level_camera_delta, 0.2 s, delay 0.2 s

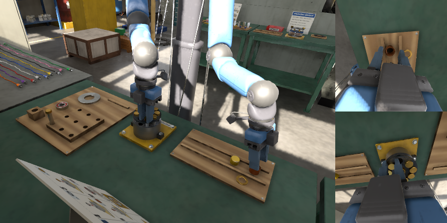R -54 414 588, 0 100 0, -85 0 52, 21. L 311 466 447, 17 97 -19, -74 0 -67, 44. Base. Camera 516, 3 55 83, 100 -5 0

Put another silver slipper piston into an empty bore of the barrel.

R500500500501500501515 L500500499500500500501
